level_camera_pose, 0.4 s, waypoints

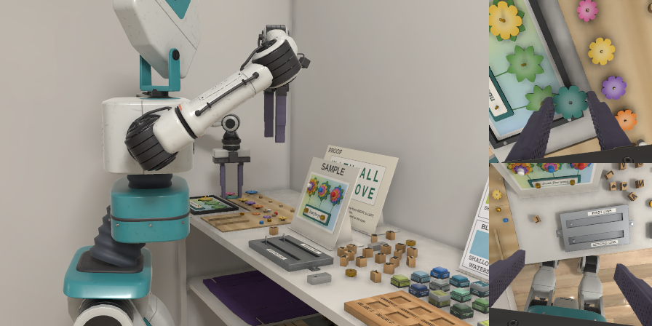R 80 144 1433, 0 100 0, 16 0 -99, 128. L -45 404 1888, 1 100 0, 98 -1 21, 47. Base. Camera 448, 0 15 99, 100 0 0
R520536608500600500516500401128 L489601722501600500598499521047 B500500500

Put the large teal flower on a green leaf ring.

L473602732500600500591500541042
